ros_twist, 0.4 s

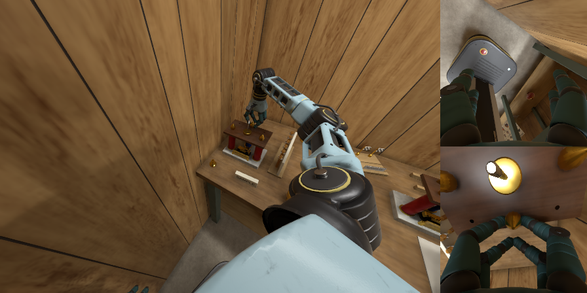R 452 -595 933, 0 0 -100, 99 11 0, 18, tips 19 -17 131, 19 17 131, -19 5 128, -19 -6 128. L 239 171 709, 11 -37 -92, 67 -65 34, 112, tips 19 66 131, 19 -66 131, -19 -66 131, -19 66 131. Base. Head -42 45. Camera 112 -57 1375, 53 -47 -71, -67 -74 0

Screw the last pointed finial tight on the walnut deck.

right_twist: {linear: {x: 0.026, y: 0.013, z: 0.002}, angular: {x: 0.00, y: 0.00, z: 1.49}}
right_gripper: {position: 0.032}
right_thumb: {thumb_x: 0.000, thumb_y: -0.039, thumb_z: 0.006}
right_index: {index_x: 0.000, index_y: 0.050, index_z: 0.011}
right_middle: {middle_x: 0.000, middle_y: 0.053, middle_z: 0.012}
right_ring: {ring_x: 0.000, ring_y: -0.048, ring_z: 0.012}
left_twist: {linear: {x: 0.000, y: 0.000, z: 0.000}, angular: {x: 0.00, y: 0.00, z: 0.00}}
left_gripper: {position: 0.112}
left_thumb: {thumb_x: 0.000, thumb_y: 0.000, thumb_z: 0.000}
left_index: {index_x: 0.000, index_y: 0.000, index_z: 0.000}
left_middle: {middle_x: 0.000, middle_y: 0.000, middle_z: 0.000}
left_ring: {ring_x: 0.000, ring_y: 0.000, ring_z: 0.000}
cmd_vel: {linear: {x: 0.000, y: 0.000}, angular: {z: 0.000}}
head: {pan: 0.00, tilt: 0.00}
